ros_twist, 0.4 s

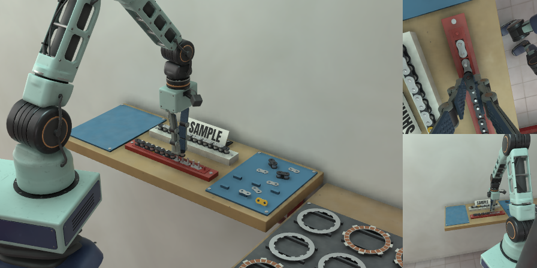R 417 -203 947, -1 0 -100, -93 38 1, 17. Base. Camera -1154 -693 1846, 85 23 -47, 26 -97 0

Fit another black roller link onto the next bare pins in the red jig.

twist: {linear: {x: 0.000, y: -0.001, z: -0.023}, angular: {x: 0.00, y: 0.00, z: 0.00}}
gripper: {position: 0.011}
cmd_vel: {linear: {x: 0.000, y: 0.000}, angular: {z: 0.000}}
